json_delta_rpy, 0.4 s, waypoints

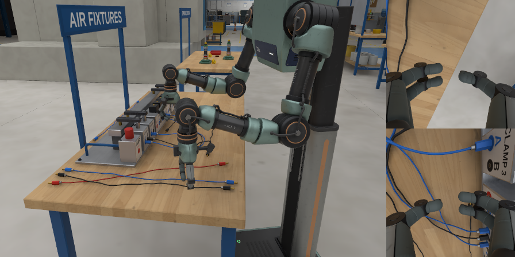R 468 -278 83, 0 0 -100, 91 -42 0, 24, tips 0 -21 130, 12 19 131, -12 20 131. L 459 299 80, 0 0 -100, -4 100 0, 23, tips 0 21 129, 12 -20 130, -12 -20 131. Base. Camera 552 1106 584, -13 -92 -37, -99 14 -1

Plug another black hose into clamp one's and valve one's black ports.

{"right": {"position": {"x": -6.4, "y": -22.9, "z": -2.8}, "rotation": {"roll": 0.1, "pitch": 0.2, "yaw": -29.9}, "thumb": {"thumb_x": 0.0, "thumb_y": 0.1, "thumb_z": 0.0}, "index": {"index_x": 0.0, "index_y": -0.1, "index_z": 0.1}, "middle": {"middle_x": 0.0, "middle_y": 0.0, "middle_z": 0.1}}, "left": {"position": {"x": -0.1, "y": -0.2, "z": 0.1}, "thumb": {"thumb_x": 0.0, "thumb_y": -0.1, "thumb_z": 0.0}, "index": {"index_x": 0.0, "index_y": -0.5, "index_z": 0.2}, "middle": {"middle_x": 0.0, "middle_y": -0.6, "middle_z": 0.2}}}
